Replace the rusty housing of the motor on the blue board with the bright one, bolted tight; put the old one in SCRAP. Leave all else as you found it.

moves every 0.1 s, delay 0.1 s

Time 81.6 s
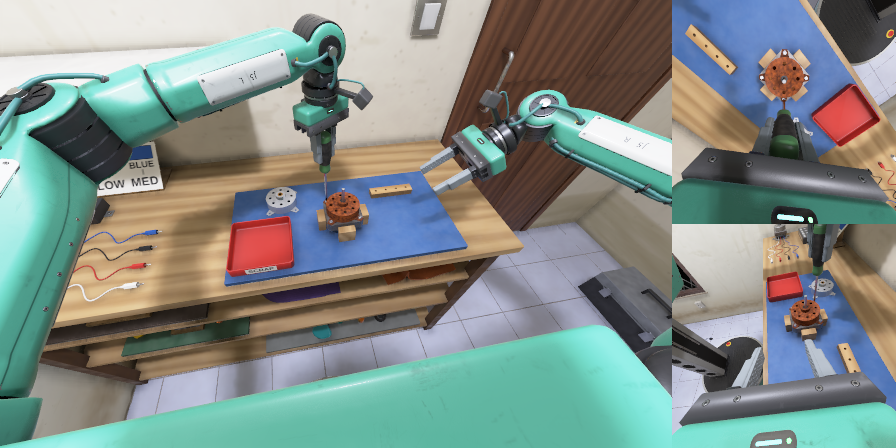C551 R550588353420558484480499598060e652562289 L493585368501600500450500413029e416541316 E490550

L498501499500437500500
L498501499500436500500
L499501499500436501500
L499500499500437501500
L499500499500437501500
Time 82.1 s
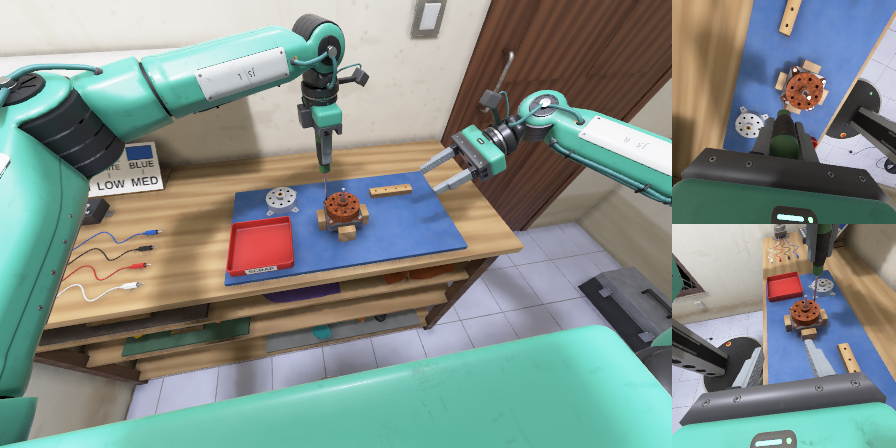C551 R550588353420558484480499598060e652562289 L493585368501600500557500418029e416538316 E490550

L498500499500436500500e502492499
L498500499500437500500
L498500499500438501500
L499500499499437501500
L499500499499437501500
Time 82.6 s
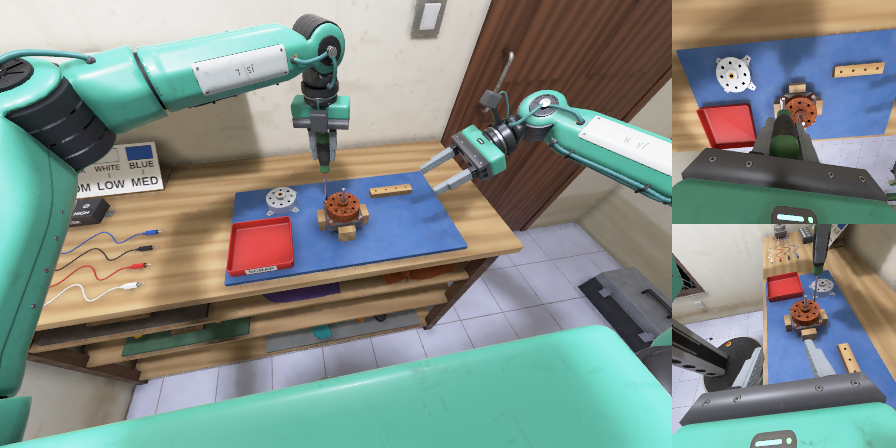C551 R550588353420558484480499598060e652562289 L493585368501600500599499516029e416534315 E490550

L499500499500438501500
L499500498500438501500
L499500498500437501500
L499499499499441500500e505489498
L498492499499462500500
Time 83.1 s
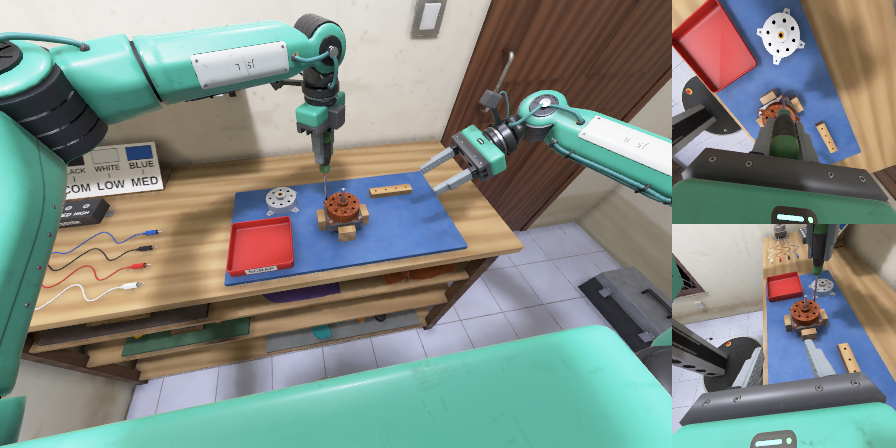C551 R550588353420558484480499598060e652562289 L493585368501600500529500596029e417529314 E490550

L499486499500490501500
L499487498501523501500
L500494498500548500500
L499498499500560499500
L499499499500562499500
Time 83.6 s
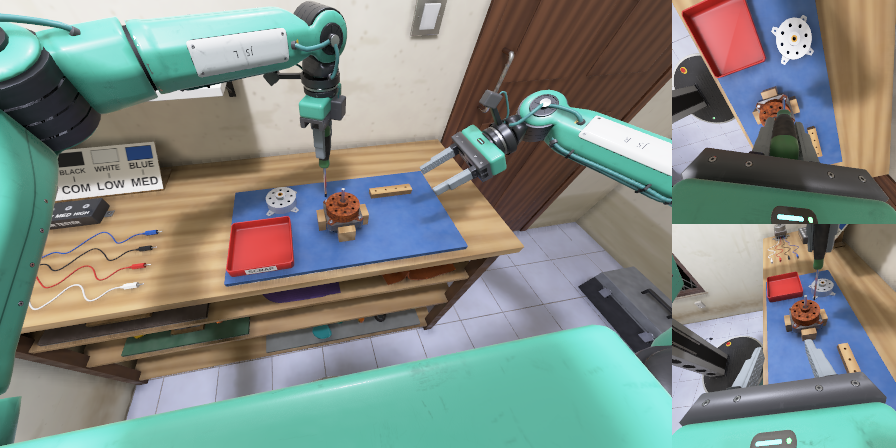C551 R550588353420558484480499598060e652562289 L493582368500600500550500587029e417529314 E490550

L499499499501562500500
L499499498501562500500
L499499498500562500500
L499499498500562499500
L500499499500563499500
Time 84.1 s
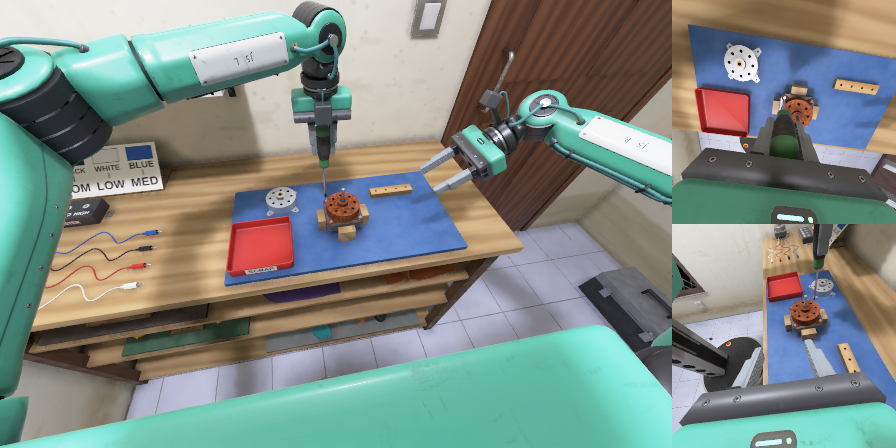C551 R550588353420558484480499598060e652562289 L493581368500600500600500494029e417534315 E490550

L499499499500563500500
L500500499501562500500
L500499498501562499500
L499499498500563499500
L498499499500563500500
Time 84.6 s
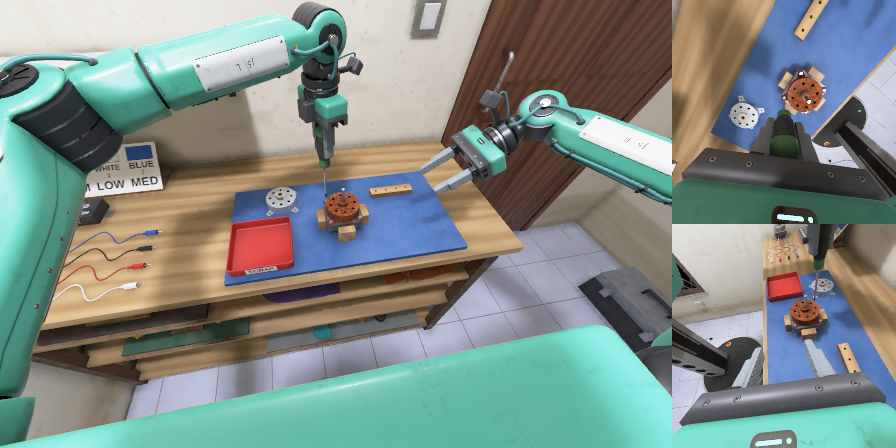C551 R550588353420558484480499598060e652562289 L493581368501600500538500407029e416538315 E490550

L499499499500562500500
L500498498500562500500
L500499498500563500500
L499499499501563499500
L499499499500562499500
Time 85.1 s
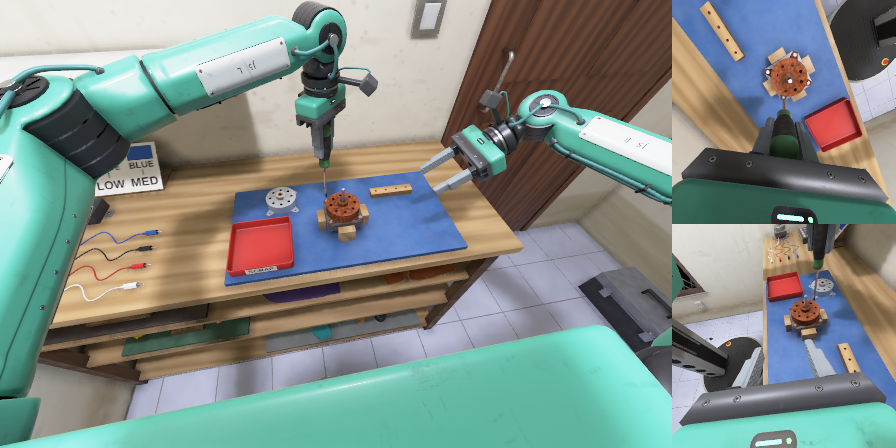C551 R550588353420558484480499598060e652562289 L493581368500600500433500426029e417541316 E490550

L499499499500558500500
L499499498500538500500
hold
hold
L499498499500500500500
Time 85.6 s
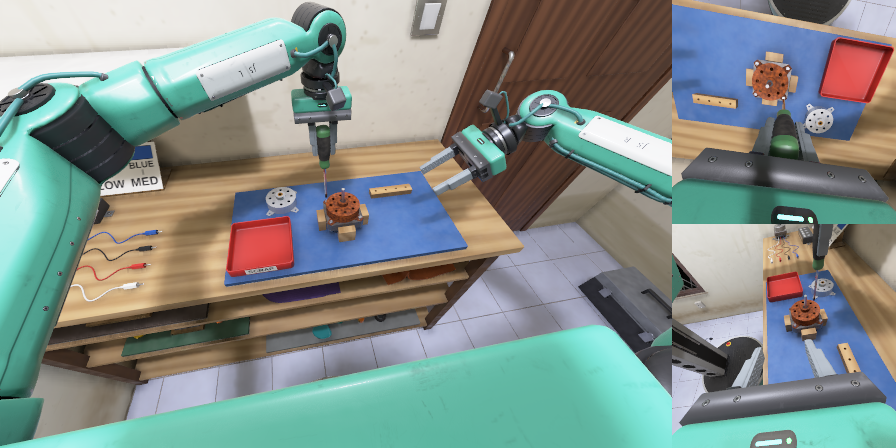C551 R550588353420558484480499598060e652562289 L493582368500600499401500483029e417542316 E490550

hold
hold
L500504498501519500500
L500508498501535500500
L500510499501529500500
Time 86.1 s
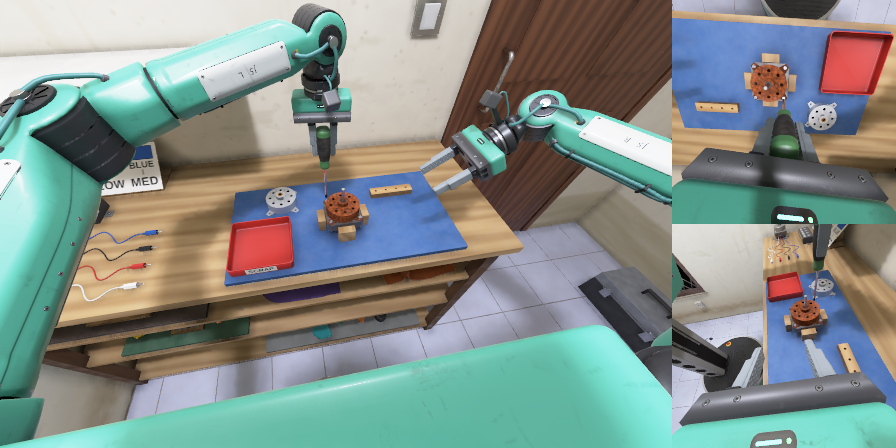C551 R550588353420558484480499598060e652562289 L493583368500600500400500508029e417544317 E490550

L500507499500507500500
L499504499500477500500
L499501498500452500500
L499501499500440500500
L499501499500437500500
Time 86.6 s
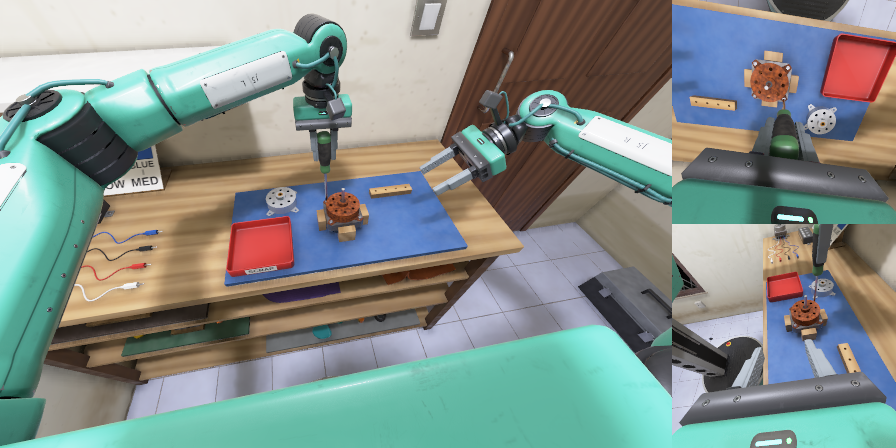C551 R550588353420558484480499598060e652562289 L493585368500600501407500464029e417544317 E490550

L499501499500436500500e501494499
L499501499500436500500
L499501499500436500500
L499501499500436500500
L499501499500437500500
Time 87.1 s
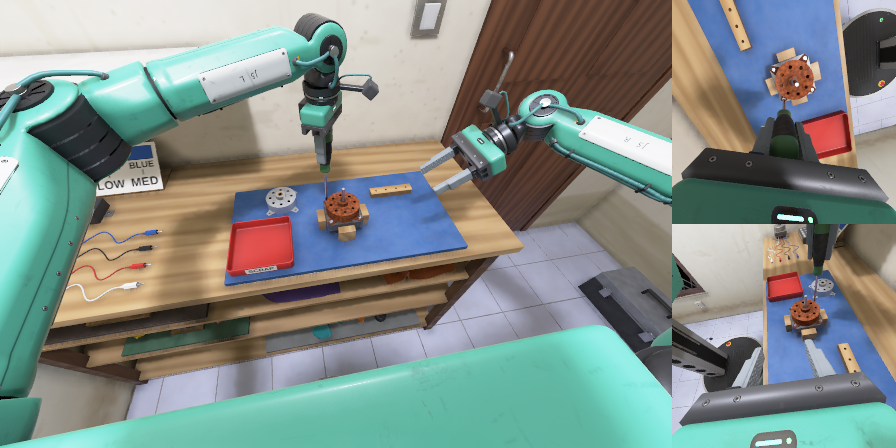C551 R550588353420558484480499598060e652562289 L493585368500600500492500400029e416541316 E490550

L499501499501437500500
L499501499501436500500
L499501499500436500500
L499501499500436500500
L499501499500436500500
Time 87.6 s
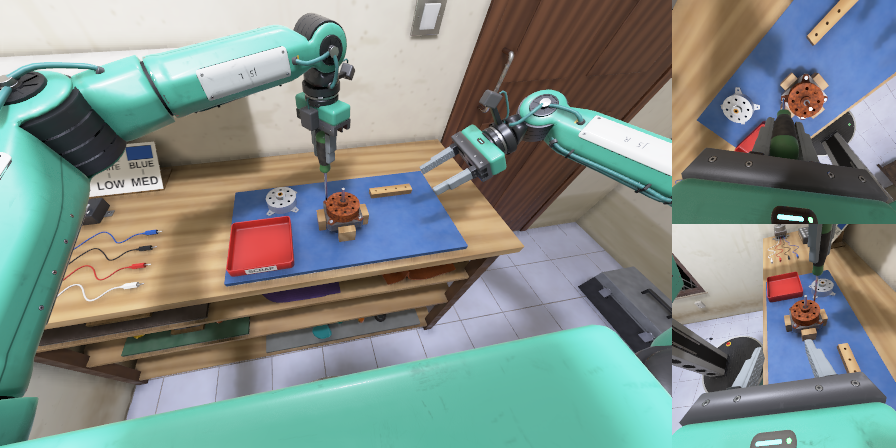C551 R550588353420558484480499598060e652562289 L493585368500600500586500449029e416538316 E490550

L499501499501436500500
L499501499501437500500
L499501499500437500500
L499500499500436500500
L499500499500436500500
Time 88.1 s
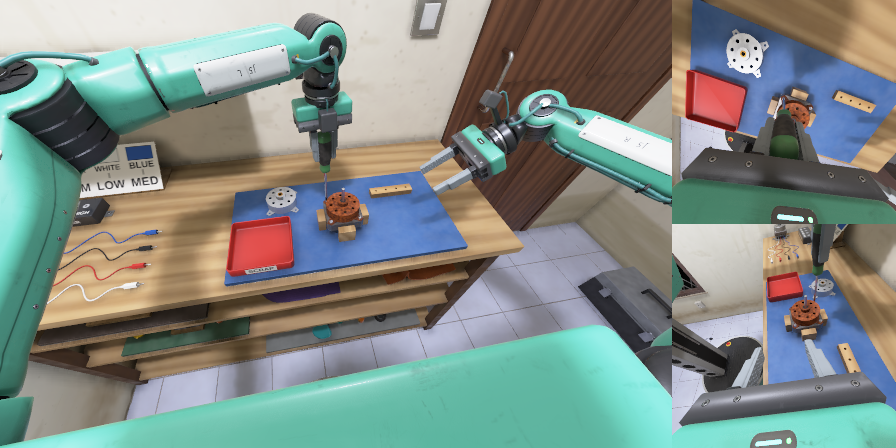C551 R550588353420558484480499598060e652562289 L493585368500600500583499556029e416535315 E490550

L499500499500436500500
L499500499500437500500e503490498
L499499499500441500500
L500493499500462500500
L500486499501489501500
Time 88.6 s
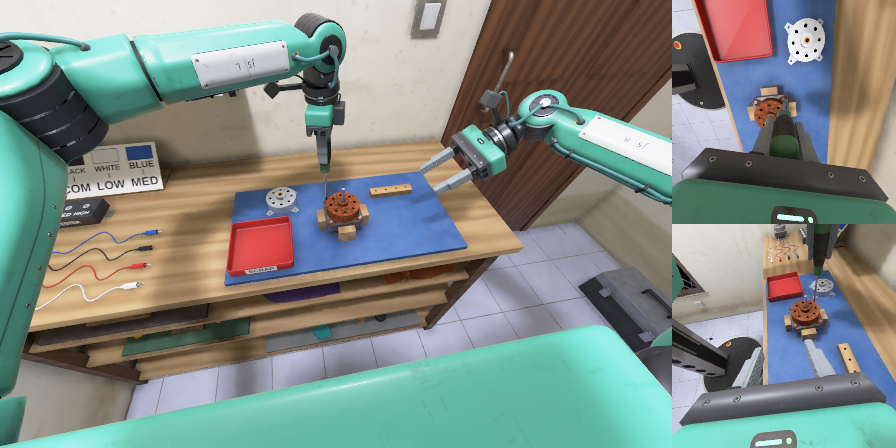C551 R550588353420558484480499598060e652562289 L493584368500600500498500600029e417531314 E490550

L499487499501523501500
L499493498500548500500
L499499498499560500500
L499499499500562500500
L499499499500562500500
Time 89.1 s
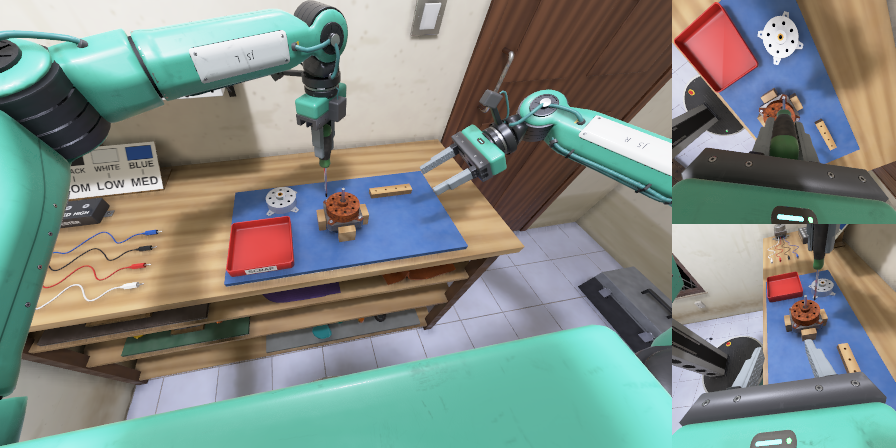C551 R550588353420558484480499598060e652562289 L493581368500600500568500573029e417532314 E490550

L499499499500562500500
L499499498501563500500
L500499498501563500500
L499499499500562500500
L499499499500562500500
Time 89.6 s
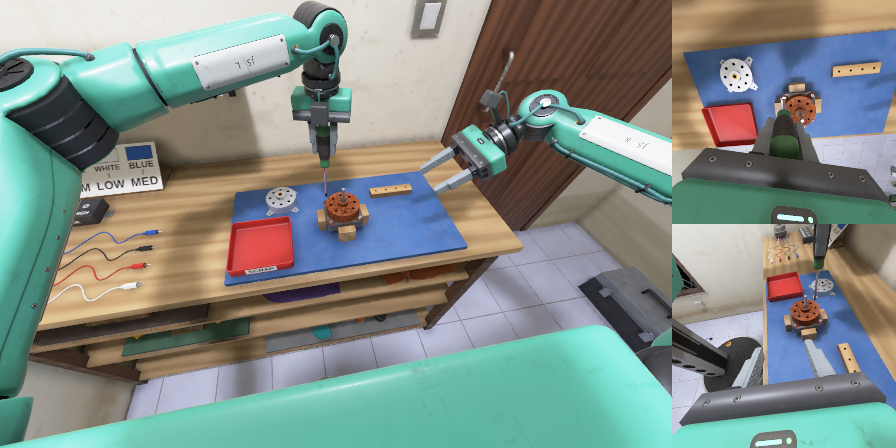C551 R550588353420558484480499598060e652562289 L493581368500600501596500471029e417536315 E490550

L499499499500562500500
L499499498500563500500
L500499498500563500500
L500499498500563500500
L499499499500562500500
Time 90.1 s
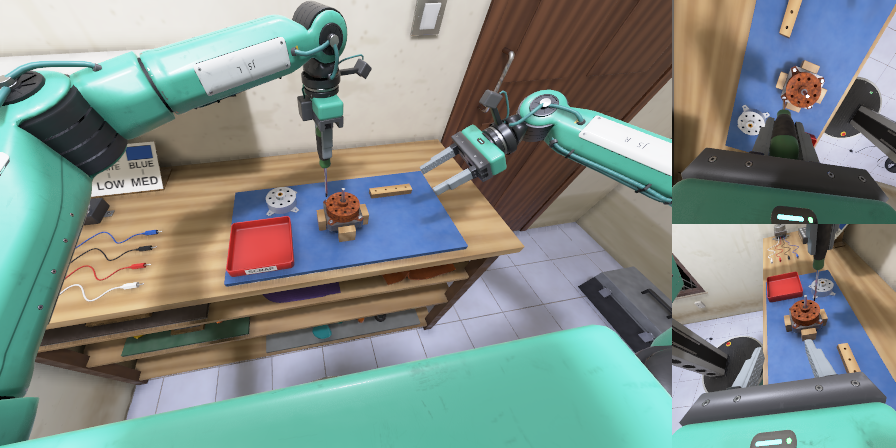C551 R550588353420558484480499598060e652562289 L493581368500600501515501401029e417540316 E490550

L499499499500562500500
L499499498500562500500
L499499498500563500500
L499499499500563500500
L499499499500558500500
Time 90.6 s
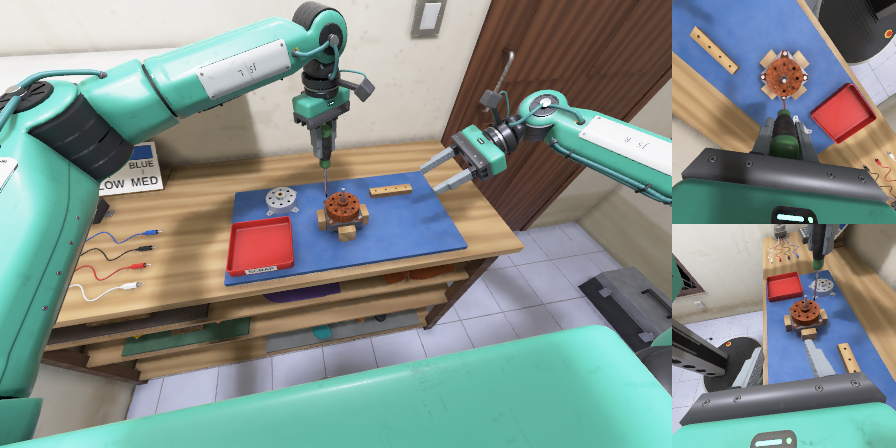C551 R550588353420558484480499598060e652562289 L493581368500600500417500443029e417542316 E490550

L499499499500537500500
L499499498500515500500
hold
hold
L499502499501519500500
